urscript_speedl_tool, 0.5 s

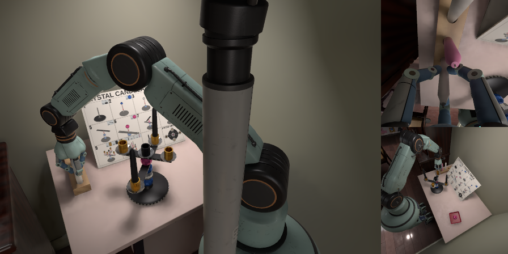R -366 670 613, -1 100 1, 98 1 19, 12, tips 0 -15 145, 12 7 145, -12 7 145. Base. Camera 769, 4 59 80, 100 -7 0

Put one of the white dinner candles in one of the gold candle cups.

speedl(in_tool([0.000, 0.000, 0.000, 0.00, 0.00, 0.00]), a=5)
rq_move(227)
set_thumb([0.000, 0.018, -0.014])
set_index([-0.016, -0.009, -0.020])
set_middle([0.017, -0.010, -0.020])
set_base([0.000, 0.000, 0.000])
